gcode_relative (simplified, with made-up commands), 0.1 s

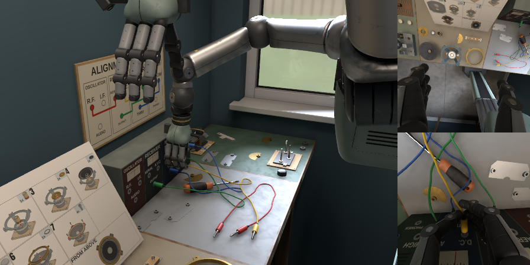R 584 -197 94, 6 0 -100, 5 100 0, 0, tips 0 -10 144, 23 0 144, 0 7 147, -23 12 146. L 401 272 495, 0 0 -100, 0 -100 0, 126, tips 0 76 145, 23 -74 147, 0 -74 147, -23 -74 147. Base. Camera 139 767 622, 34 -87 -37, -93 -36 0

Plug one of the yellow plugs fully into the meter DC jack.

T1 G91 G1 X3.7 Y0.0 Z-0.1 A0.1 B-0.2 C-0.1 S0.0
T2 G91 G1 X-0.3 Y0.2 Z0.0
M100 (base) -0.3 0.0 0.0
